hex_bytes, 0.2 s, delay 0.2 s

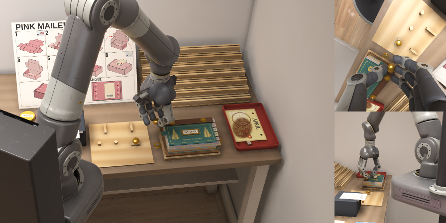R 47 1258 1318, 0 100 0, -64 0 77, 17, tips 0 -19 175, 30 15 176, 0 21 179, -30 14 177. Base. Camera 1363, 4 68 73, 100 -6 0

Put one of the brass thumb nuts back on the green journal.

63066A8017F47F2448FC5800800800800800800800800800800800800800800800
